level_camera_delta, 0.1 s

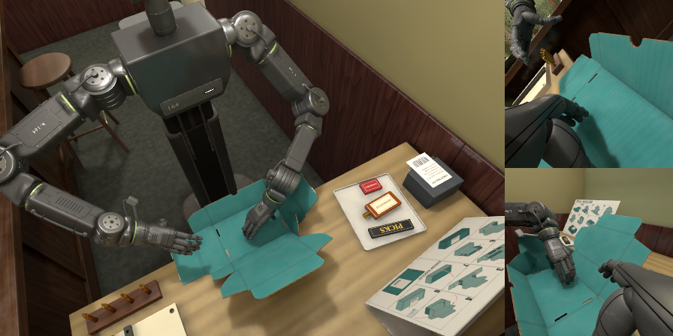R -288 849 408, 37 78 50, 86 -9 -50, 81, tips 13 -31 89, 17 110 89, 4 110 91, -11 111 88, -26 105 69. L -73 946 459, 4 100 -8, 90 0 44, 81, tips 12 11 103, 18 -89 104, 3 -90 105, -11 -90 103, -23 -87 86. Base. Camera 1818, -8 81 58, 99 10 0

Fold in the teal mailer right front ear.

R484509510514519493500t500500500i501500501m500500500l500500500 L500501500500500500500t501500500i500500500m500500500r500500500l500499500
